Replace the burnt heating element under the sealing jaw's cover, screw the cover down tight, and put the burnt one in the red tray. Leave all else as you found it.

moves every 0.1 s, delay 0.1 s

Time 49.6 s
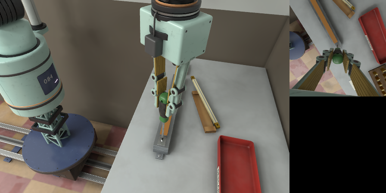C543 R516592346500600500566500425033e437438399

R501501501500460500500
R500501501500459500500
R500501501500459499500
R500501500501459500500
R501502500501460500500
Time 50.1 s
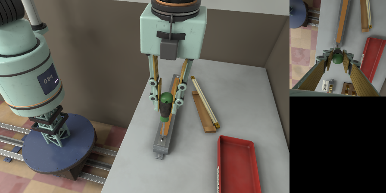C543 R516592346500600500600500493032e437438400

R501502500500460500500
R500501501500459500500
R500501501500459500500
R500501501500460500500
R500501501500460500500
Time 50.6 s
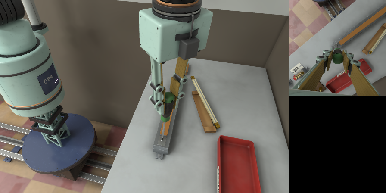C543 R516592346500600500583500556032e437438400

R500501501500460500500
R500502501500460500500
R499501501500460500500
R499501501500460500500
R500501500500460500500
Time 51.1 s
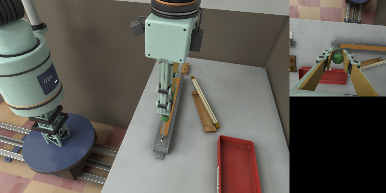C543 R516592347500600500525500597032e437438400

R500501500500460500500
R500502500500460500500
R500502500500460500500
R499501500500460500500
R499501500500460500500
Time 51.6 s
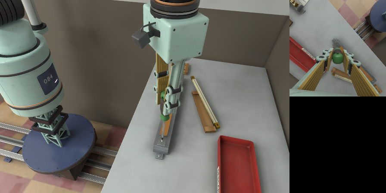C543 R516592347500600500454500589032e437437400

R499501500500460500500
R500501500500459501500
R500501499500460501500
R500502499500460500500
R499501499500460500500
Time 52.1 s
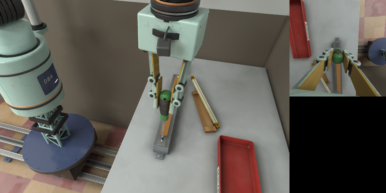C543 R516592347500600500406500535032e437437400

R499501499500459500500
R500501499500460500500
R500501499500460500500
R500502499499460500500
R500502500499461500500
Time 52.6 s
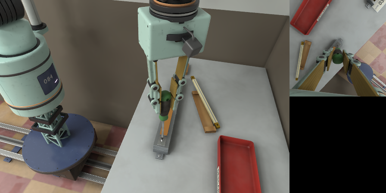C543 R515592346500600501410500457032e437438399

R500501500499467500500
R500501499500476500500
R500501499500487500500
hold
hold
